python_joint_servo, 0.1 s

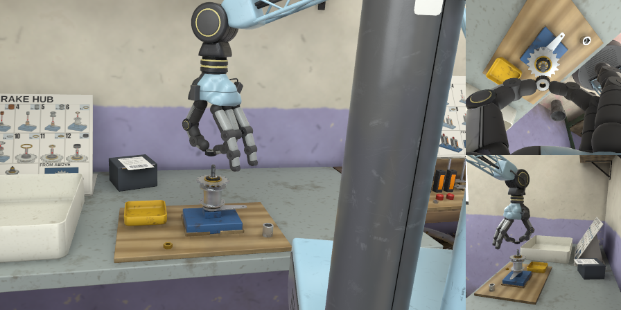R joints 9 51 69 99 -51 68 -160, 604 391 200, 0 0 -100, -57 -82 0, 18, tips 0 -23 158, 30 95 176, 0 19 160, -30 94 176. Torso joints 520. Camera -309 280 453, 96 6 -27, 8 -100 4
arm.servo_j([0.160, 0.887, 1.209, 1.732, -0.892, 1.188, -2.800])
arm.gripper.move(0.018)
arm.move_thumb(0.000, -0.023, 0.158)
arm.move_index(0.030, 0.095, 0.176)
arm.move_middle(0.000, 0.019, 0.160)
arm.move_ring(-0.030, 0.094, 0.176)
torso.move(0.520)

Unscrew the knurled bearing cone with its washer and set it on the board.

arm.servo_j([0.085, 0.860, 1.163, 1.762, -0.869, 1.141, -2.580])
arm.gripper.move(0.004)
arm.move_thumb(0.000, -0.015, 0.154)
arm.move_index(0.030, 0.095, 0.177)
arm.move_middle(0.000, 0.009, 0.155)
arm.move_ring(-0.030, 0.095, 0.176)
